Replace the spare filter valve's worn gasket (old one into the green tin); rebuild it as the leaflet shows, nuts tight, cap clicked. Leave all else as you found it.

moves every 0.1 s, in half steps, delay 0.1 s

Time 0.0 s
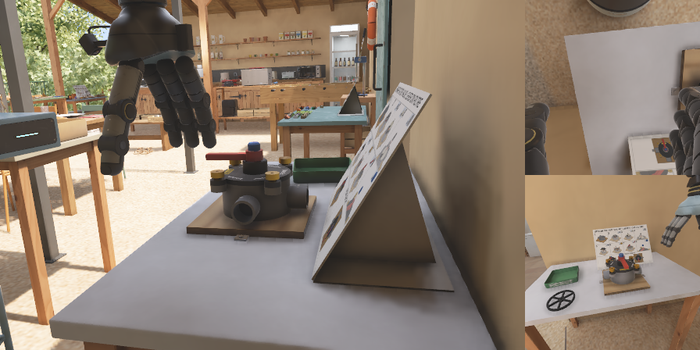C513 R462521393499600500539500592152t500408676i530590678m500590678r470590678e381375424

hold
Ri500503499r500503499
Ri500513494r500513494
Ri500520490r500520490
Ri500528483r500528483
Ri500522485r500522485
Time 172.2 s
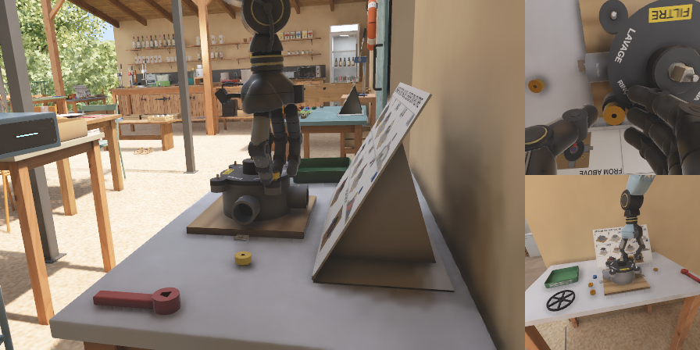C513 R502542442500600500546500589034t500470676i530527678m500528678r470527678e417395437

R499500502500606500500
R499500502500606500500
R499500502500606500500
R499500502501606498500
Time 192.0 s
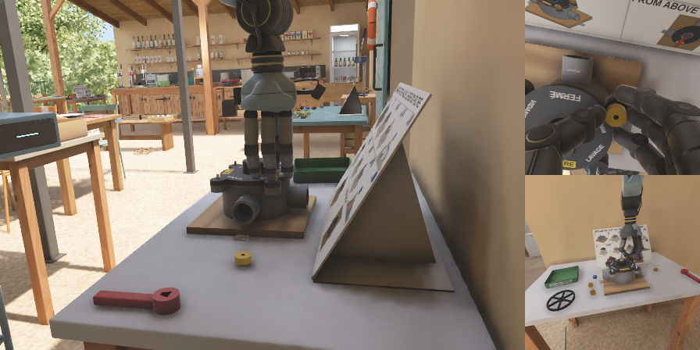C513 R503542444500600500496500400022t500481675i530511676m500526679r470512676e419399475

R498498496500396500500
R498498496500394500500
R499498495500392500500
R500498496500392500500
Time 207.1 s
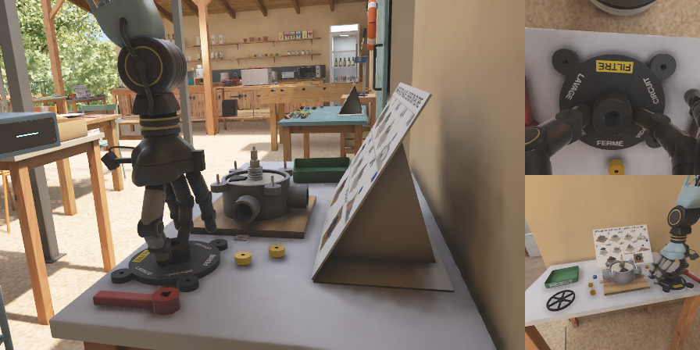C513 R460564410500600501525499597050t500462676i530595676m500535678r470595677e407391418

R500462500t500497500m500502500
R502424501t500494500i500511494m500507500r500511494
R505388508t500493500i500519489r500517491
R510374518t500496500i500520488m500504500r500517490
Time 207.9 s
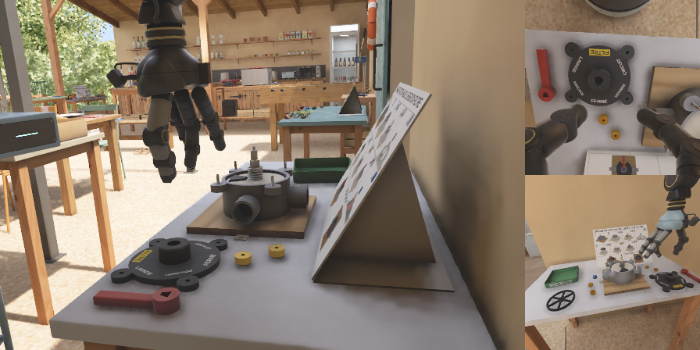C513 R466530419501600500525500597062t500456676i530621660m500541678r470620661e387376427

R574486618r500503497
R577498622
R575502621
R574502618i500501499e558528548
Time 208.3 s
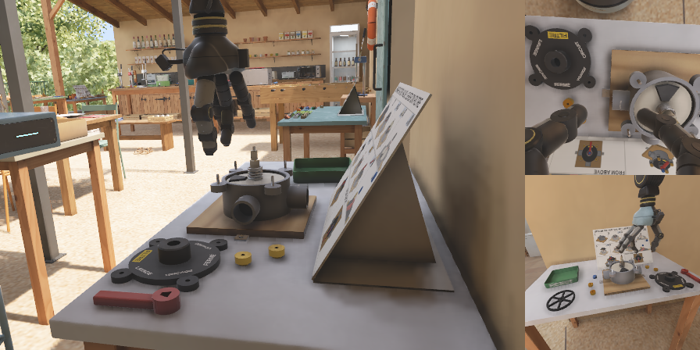C513 R481526442500600500525500597062t500456676i530624657m500541678r470624657e393378435

R566502609
R557502592
R534500553
hold
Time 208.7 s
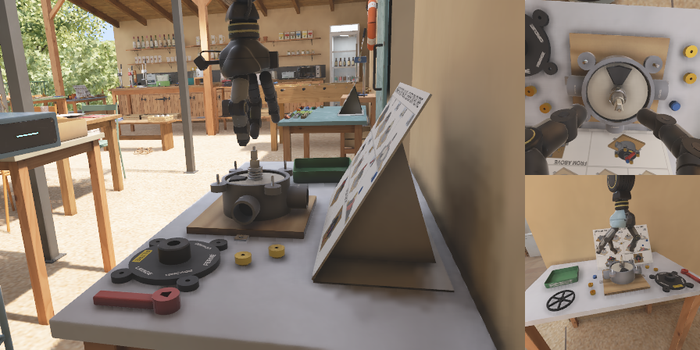C513 R494527462499600500525500597062t500456676i530624657m500541678r470624657e404384444

R500500500
R498500499
hold
R497516498t500503500m500497500
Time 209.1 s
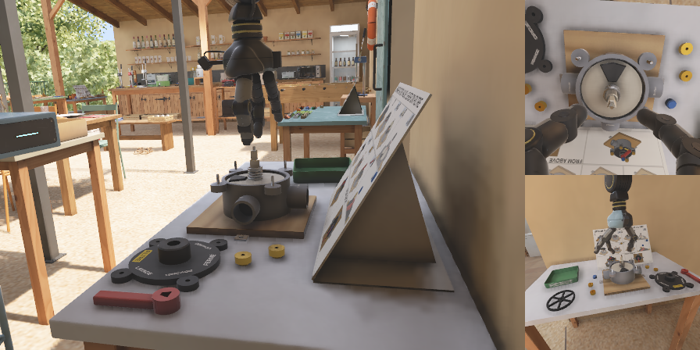C513 R494527463500600500525500597062t500456676i530624657m500541678r470624657e406385445

R494548494t500505500m500495500
R493572491
R496576495t500505500m500495500
R497562498t500505500m500495500
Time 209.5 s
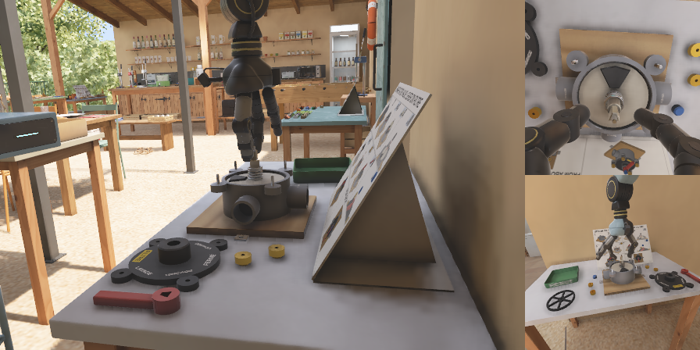C513 R493537462500600500525500597054t500460676i530624657m500537678r470624657e409388444

R500546500t500505500
R501528498t500505499i500499502m500492498r500499501
R500512500t500501500i500500501m500499500r500501500
Rt500503499m500495499r500500501
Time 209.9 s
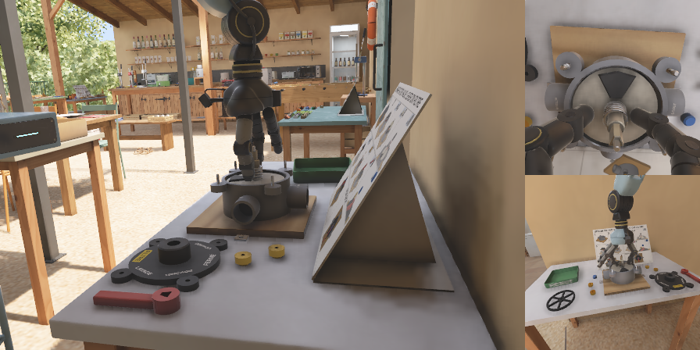C513 R493545462500600500525500597042t500465675i530625657m500530677r470624657e415392444

R500500500t500500501m500503501r500501500
Rm500502501
Ri500501499
hold
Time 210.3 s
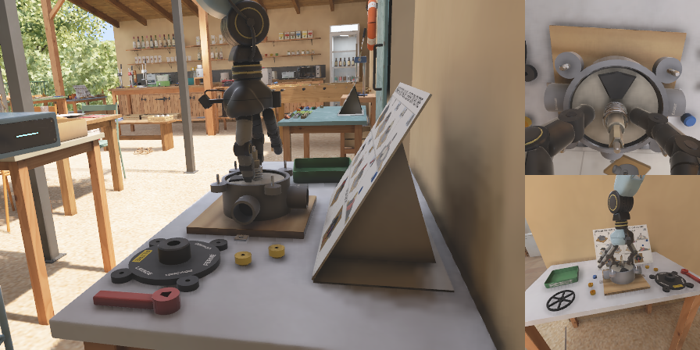C513 R493546462500600500525500597043t500465676i530623658m500532678r470624657e415392444

Rt500504500m500497500
Rt500507500m500493500
Rt500510500m500490500
Rt500511500m500489500
Rt500502499i500501499m500497499r500499501
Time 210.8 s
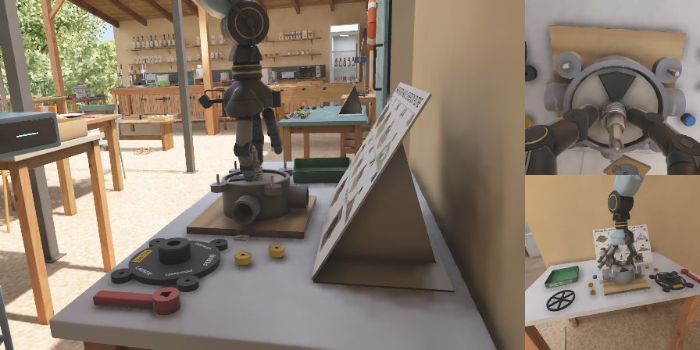C513 R493546462500600500525500597031t500472676i530623659m500526679r470625657e415392444

Rt500502498i500499501m500493497r500495504
Rt500506496i500495504m500487494r500493506
Rt500508497i500492507m500484494r500493506
R498490499t500509497i500491507m500482494r500492506
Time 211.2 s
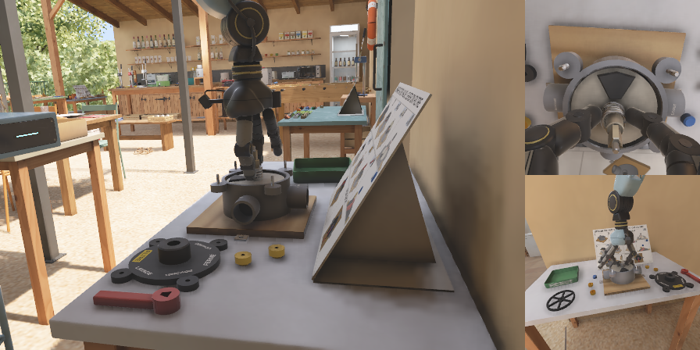C513 R493546462500600500525500597026t500475675i530619662m500524677r470620661e415392444

R499476497i500492506r500492506
R501454498i500492506r500492506
R501434498i500493504r500492505
R500420500500502500500r500492505
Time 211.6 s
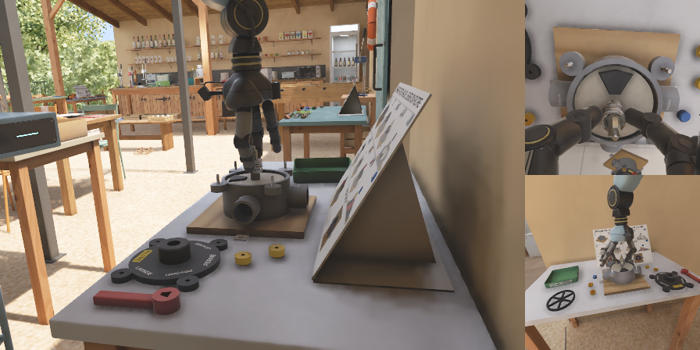C513 R493540462500600500525500597025t500476675i530610669m500524677r470611668e413390444

R500414500500504500500i500498501r500493504
R522432518500512500500i500495503m500484495r500493504
R557464545499526502500i500493504r500494503
R588502568499538502500i500495503r500495502
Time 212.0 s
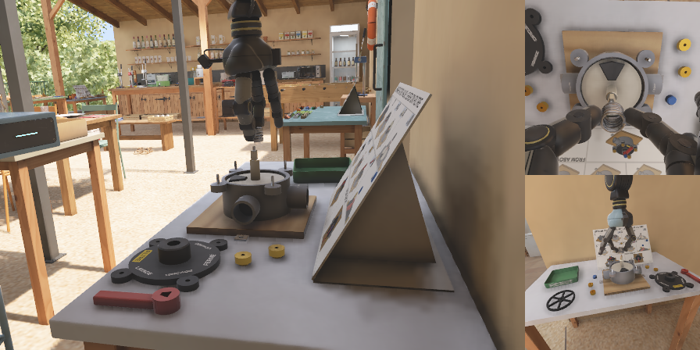C513 R496525464501600500530499595025t500475675i530604672m500524677r470602673e405384445

R597528576499544502500
R595538575500544500500i500498501r500496502
R595544575501542498500
R597546576501542498500
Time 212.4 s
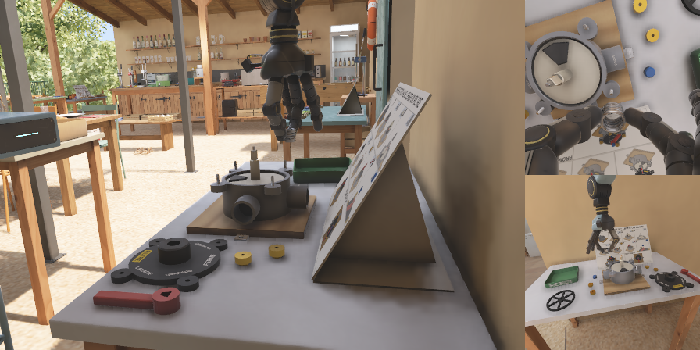C513 R515530479499600500557501582025t500475675i530600675m500524678r470597675e419396454

R594546577501542498500
R593546574501544498500
R593550574500544496500
R589558569500542496500
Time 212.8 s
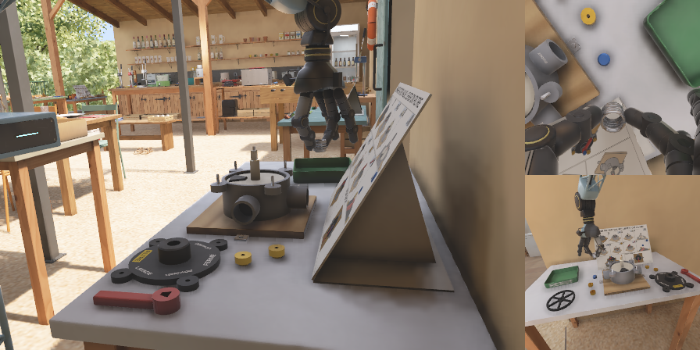C513 R534539493499600500579501561025t500475675i530599675m500524678r470595676e434414466

R579570563501540498500
R564586549501540498500
R543598533501538498500
R522588518500528496500
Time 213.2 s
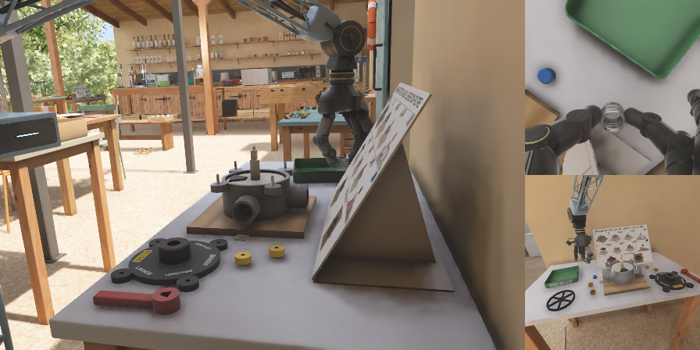C513 R549554505498600500593502536025t500475675i530599675m500524678r470595676e446437477

R509562505500514496500
R503532499
hold
hold
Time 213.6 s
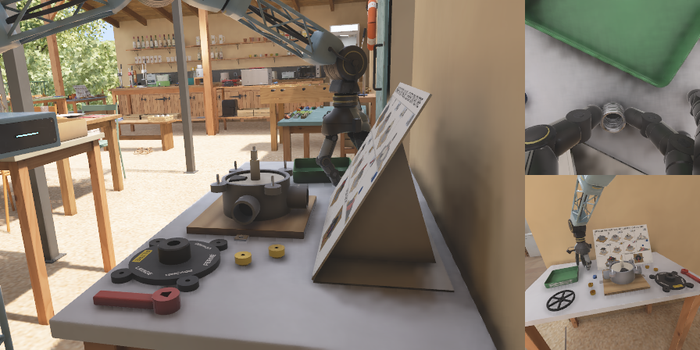C513 R551566506500600500596500527025t500475675i530599675m500524678r470595676e449447480

hold
R498500499
Rt500507498i500499500m500487496
Rt500503499m500495498
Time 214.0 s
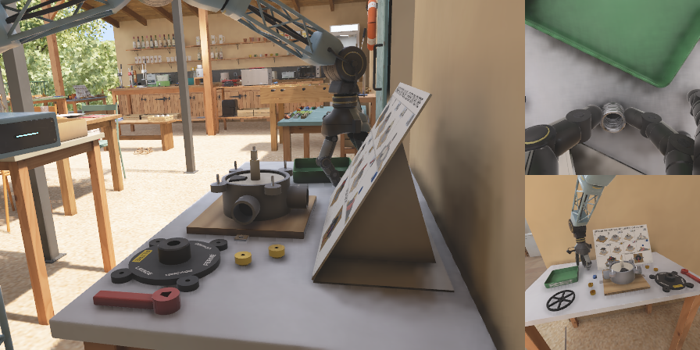C513 R551566506500600500596500527025t500475675i530599675m500524678r470595676e449447480

R500498500500498500500t500499500i500501500m500501500
Ri500501500
R500500500500502500500t500499500
Rt500499500m500501500
R498494499t500497500m500502500
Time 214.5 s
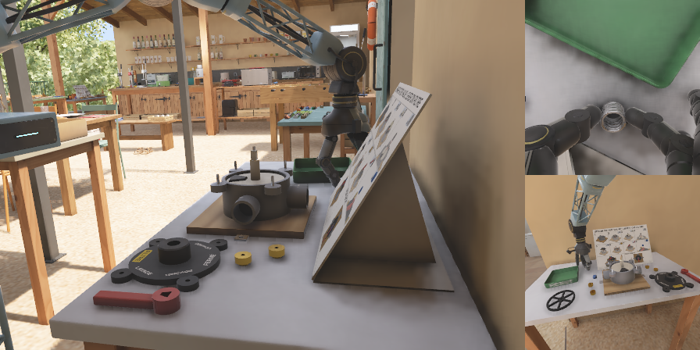C513 R551566506500600500596500528029t500474675i530599675m500526678r470595676e449447480

R498466496500494500500t500493500i500507496m500507500r500508496
R492436493500486500500t500493501i500514492m500506500r500517491
R474416478500476500500i500519488r500518489
R449414461500466500500t500497501i500516488r500515490
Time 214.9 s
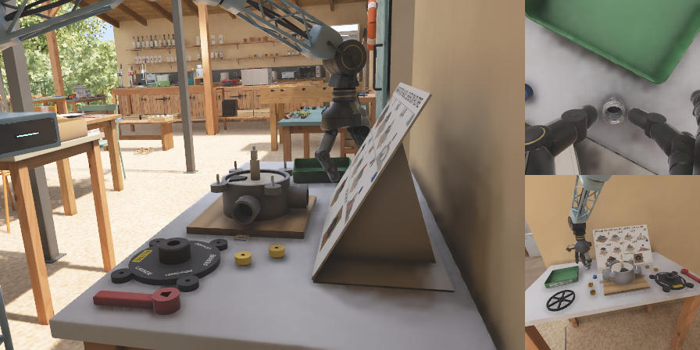C513 R550560506500600500595500531039t500469675i530605672m500531678r470603673e448443479

R429424444500458500500i500511491r500511491
R413436435499454502500i500509492r500511491e443386450
R407446426499452502500t500499500i500509492e438392444
R401450423499452502500i500505496r500505496
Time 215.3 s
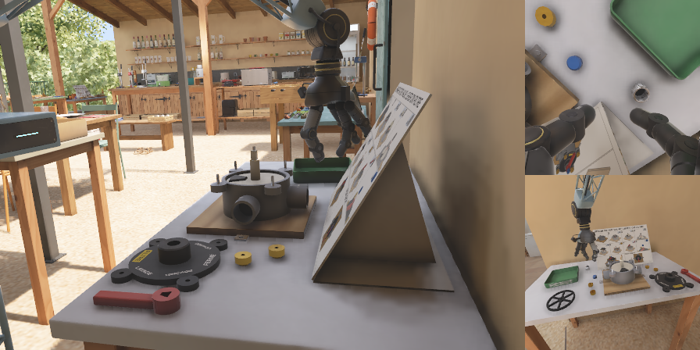C513 R538545496501600500583499556043t500466676i530619662m500532678r470619661e438420470

R399450419499452502500i500505496
R397452418498452503500i500503497
R399452419498452503500i500501499
R399452419500452504500i500502498
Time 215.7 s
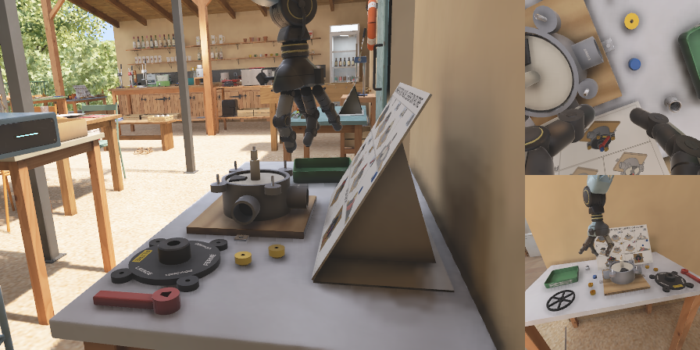C513 R517535481502600500560499580043t500466676i530624658m500532678r470625657e423400457

R403462424500454504500
R414476433499458502500
R440492453499470502500
R470498475
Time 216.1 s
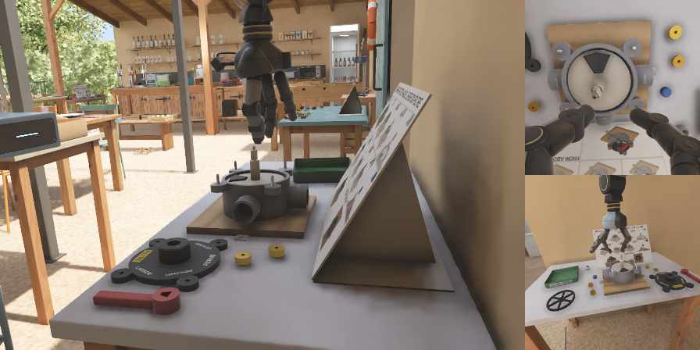C513 R498527466501600500531499595043t500466676i530623659m500532678r470624657e408386446

hold
hold
R500500500499500502500
R500504500t500502500i500502498m500499500
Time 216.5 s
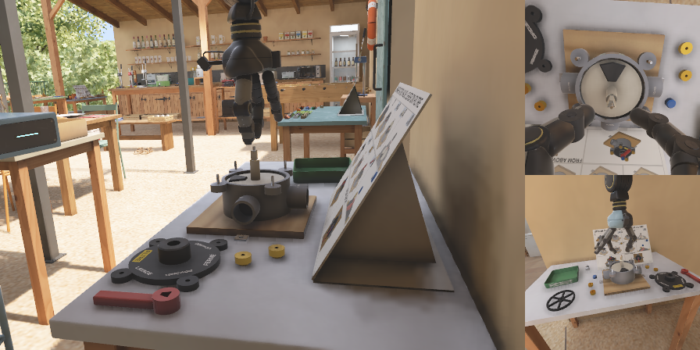C513 R494527463501600500525500597043t500466676i530623659m500532678r470624657e405385444

R500528500t500505500m500495500
R501552498
R501564498t500504500m500495500
R503560499t500504499i500502498m500496499r500499501
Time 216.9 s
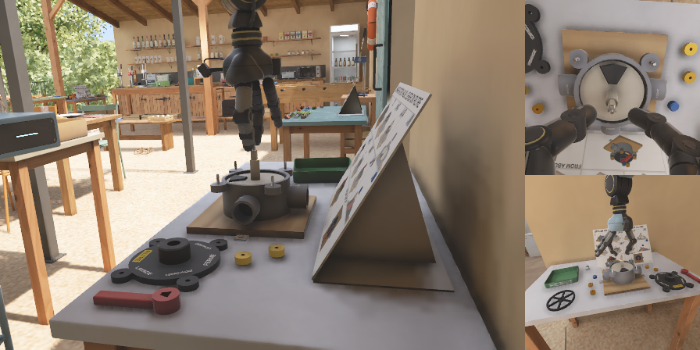C513 R494532463500600500525500597037t500469676i530622659m500529678r470624657e408387444

R500546500t500501500m500499500r500500499
R498534499i500504497
R498516499r500501499
Ri500503497
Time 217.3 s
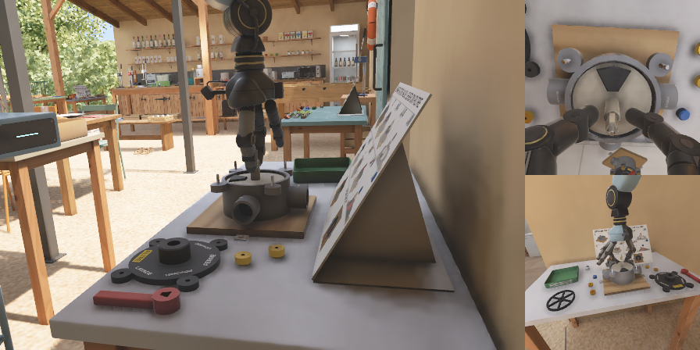C513 R494542463500600500525500597032t500471676i530622659m500526678r470623657e414391444

R500500500i500501499
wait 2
Rt500503500m500497500
Rt500507500m500494500
Rt500510500m500490500
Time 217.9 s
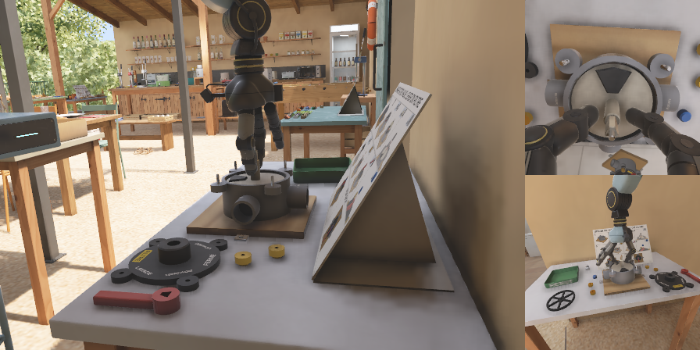C513 R494543463500600500525500597032t500471676i530625657m500526678r470625657e414392444

Rt500511500m500489500
Rt500504499i500498501m500494498r500498502
Rt500509496i500493506m500485494r500494505
Rt500516493i500493506m500475488r500493506
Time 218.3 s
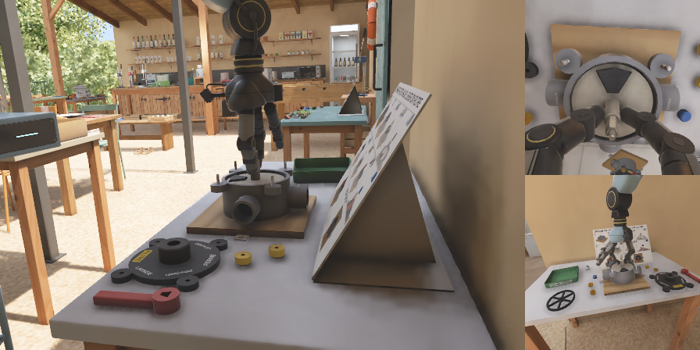C513 R494543463500600500525500597016t500479676i530624657m500519679r470625657e414391444

Rt500517492i500492506m500474487r500492506
R500490500t500519492i500492506m500473487r500492506
R500476500i500492506r500492506
R500448493t500518493i500492505r500492505
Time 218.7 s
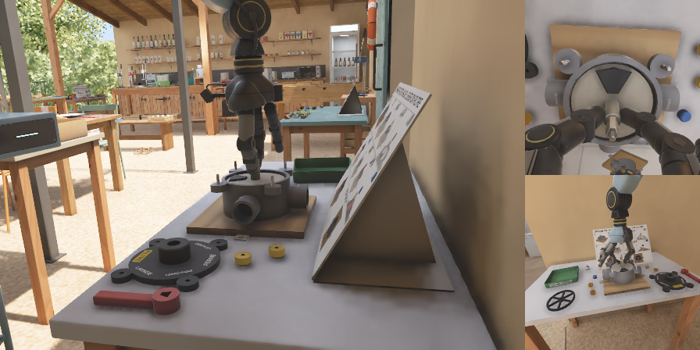C513 R494542463500600500525500597014t500480675i530615665m500517677r470616664e414391444

R498418485i500492505r500492505
R498414457i500492505r500492505
R496436416i500492505r500492505
R498476382i500492504r500492505
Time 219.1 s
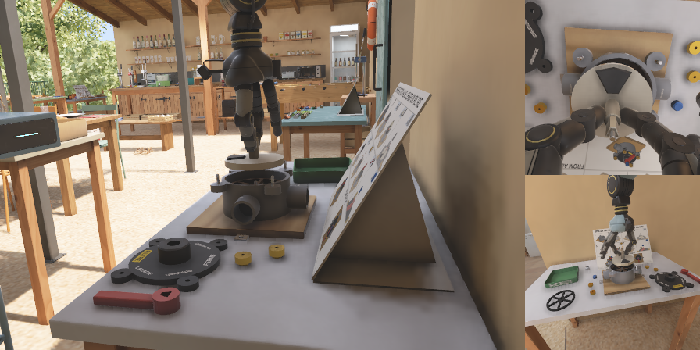C513 R494529460501600500525500597014t500480675i530606671m500517677r470606670e406385442

R496506370i500494503r500493504
R496524370i500495502e503510451
R494530369
R494532369
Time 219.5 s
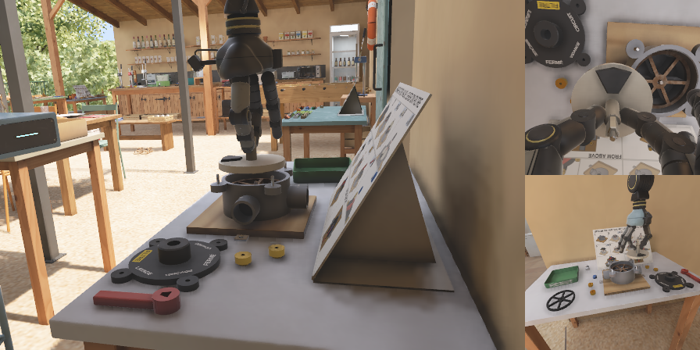C513 R493528435500600500525500597014t500480675i530598675m500517677r470598675e403385432

R493532370
R495532371
R495532371
R495540374
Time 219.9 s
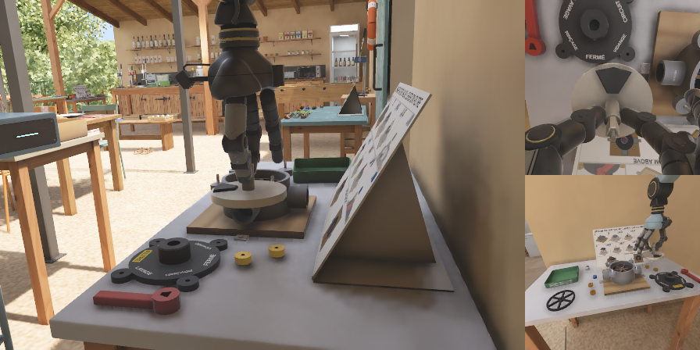C513 R492535409500600500525500597014t500480675i530596676m500517677r470597676e405389420

R495556383
R495578406
R497594438
R498588468
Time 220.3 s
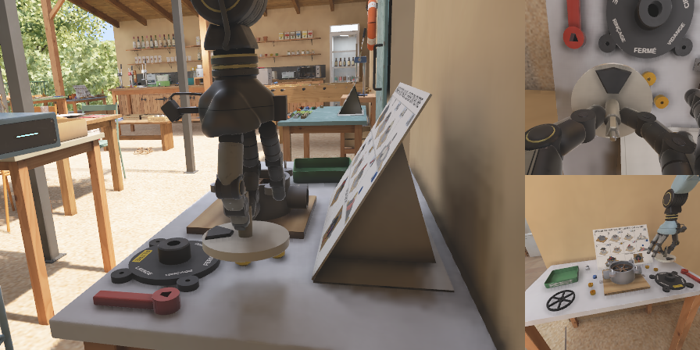C513 R490546386500600501525499597014t500480675i530596676m500517677r470597676e409397407

R499562490
R499530497
hold
hold
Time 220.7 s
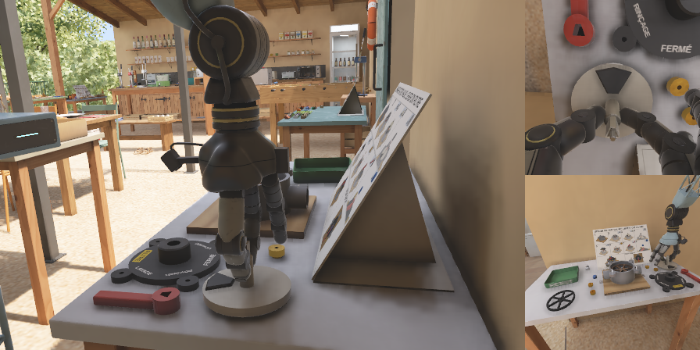C513 R490560381500600500525500597014t500480675i530596676m500517677r470597676e415405402

R501498503
hold
hold
hold
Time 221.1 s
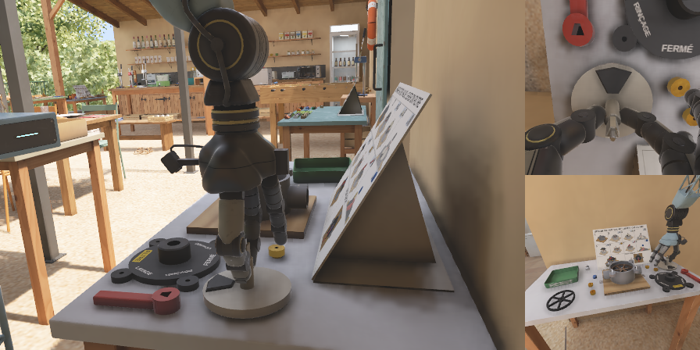C513 R490560382500600500525500597014t500480675i530596676m500517677r470597676e415405402

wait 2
R500502500
R500506500
R500508500
R500498500
hold
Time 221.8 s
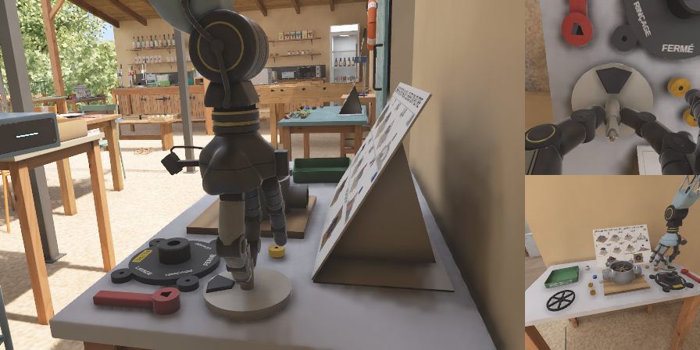C513 R490560382500600500525500597014t500480675i530596676m500517677r470597676e415405402

hold
hold
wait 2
R500500500500498500500t500514494i500499501m500478490
Rt500506498i500499500m500491497
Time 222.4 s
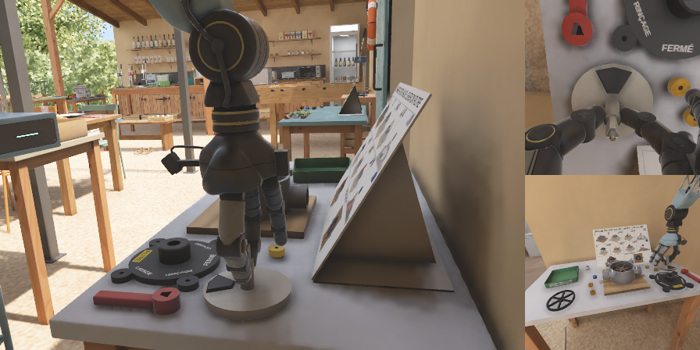C513 R490560382500600500525500597014t500480675i530596676m500517677r470597676e415405402

Rt500499500i500500499m500500501
R498500499500502500500i500501500m500501500
Rt500499500i500501500
R500494500m500500499
R500468500t500498500m500502500
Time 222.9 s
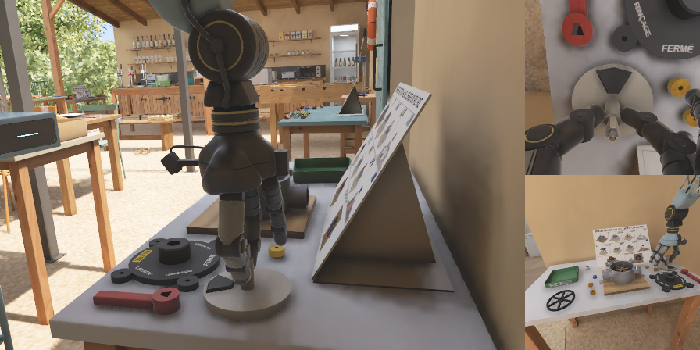C513 R490560381500600500525500597018t500478676i530596676m500520678r470597676e415405402

R501440503500502500500t500493500i500508496m500506500r500508496
R499418513500512500500t500488500i500517491m500511500r500516491
R500416532500526500500t500489500i500517490m500511500r500516490
R502432571499546502500i500516489r500512492
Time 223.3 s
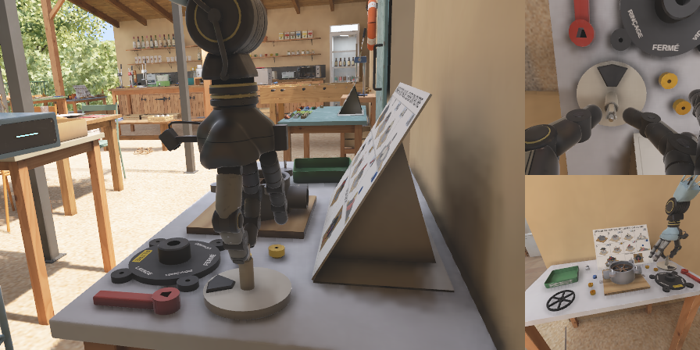C513 R490550382501600500528500596029t500473676i530604672m500525678r470605672e410399405

R504456611501562503500i500512491r500509493
R507476634502570501500i500510492r500510492
R506486639500572500500i500506495r500506495
R504488635500570500500i500503497
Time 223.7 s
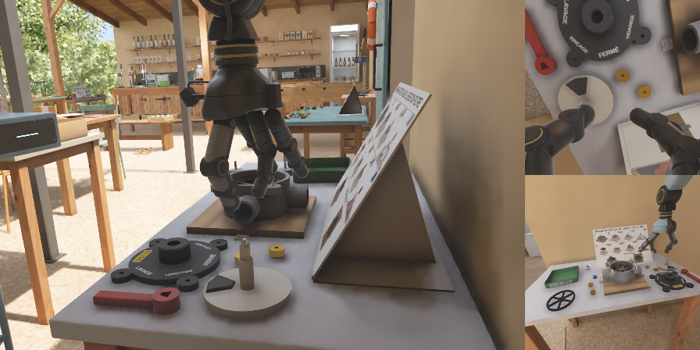C513 R491540402500600500562500578043t500466676i530622660m500532678r470618663e408391421

R505490633502570501500r500504496
R506490631502568501500
R504490630502568501500i500504496
R505490633502568501500r500504496
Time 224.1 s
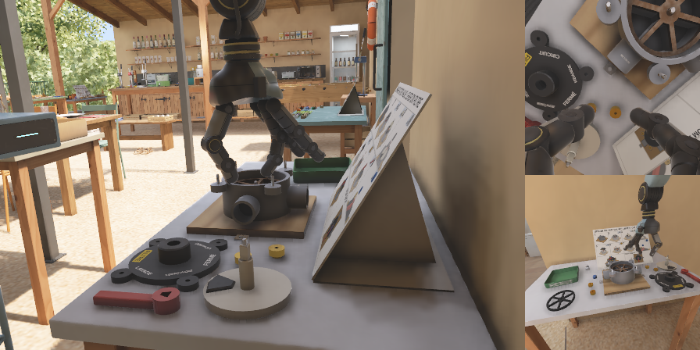C513 R492538428500600500592500539044t500466676i530622660m500532678r470622660e409388439

R504492630502568501500r500503497
R504500619500564500500
R503512604500556500500e504510579
R503514569500538500500r500503497
